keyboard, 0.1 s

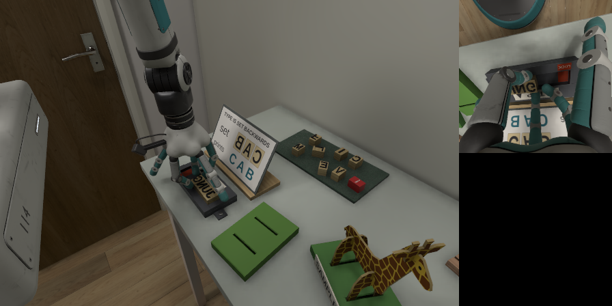R -112 443 488, 6 100 -3, 52 -1 86, 29, tips 0 -23 147, 104 -34 137, 12 16 145, -14 20 147, -104 -34 137. Base. Camera 482, -4 61 79, 100 7 0

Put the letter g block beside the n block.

> z3 index -1 0 1 ring -1 1 0 little 1 0 1
